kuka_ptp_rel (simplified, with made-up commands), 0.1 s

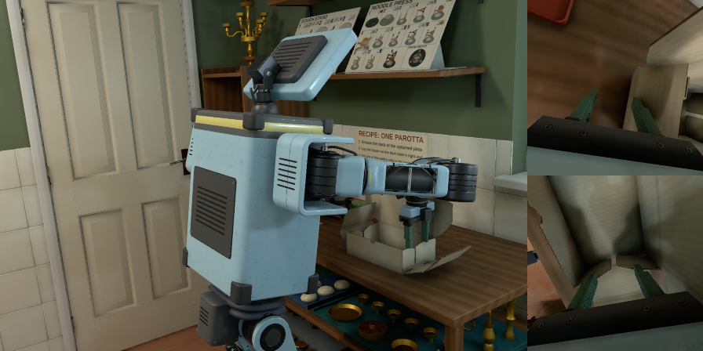R joints 90 28 -95 91 81 -80 -28, 476 -121 86, 1 1 -100, 100 4 1, 65. L joints 81 50 -90 118 49 -66 80, 465 182 97, 45 -16 -88, 4 -98 20, 60. Torso joints 508. Base. Camera -679 -1137 650, 50 84 -21, 85 -53 -7

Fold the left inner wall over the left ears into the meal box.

R: GRIP(66.0)
L: PTP_REL {A1 0.10, A2 -1.48, A3 0.26, A4 -0.29, A5 -0.08, A6 -0.98, A7 0.78}
L: GRIP(60.4)
